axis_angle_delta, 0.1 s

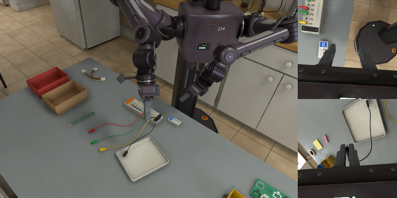R 575 -371 210, 50 2 -87, -87 -4 -50, 7. L 367 -166 115, -34 -36 -87, -73 69 0, 52. Camera 1162 -453 832, -73 11 -67, 11 99 3

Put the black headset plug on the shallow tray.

right position: 0.0 0.1 -0.3; gripper: 0.0
left position: 0.0 0.0 0.0
